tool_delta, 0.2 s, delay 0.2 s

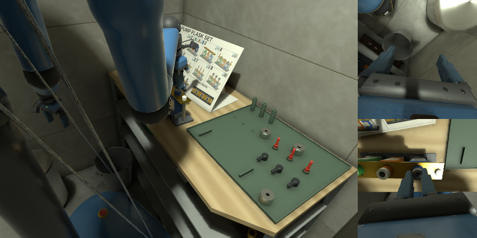R 6 414 763, 15 98 13, 64 0 -77, 21. L -579 684 842, 0 100 0, -92 0 40, 94. Base. Camera 1290, 2 61 79, 100 -2 0

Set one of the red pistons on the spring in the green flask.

R506505479500500501500 B500500500
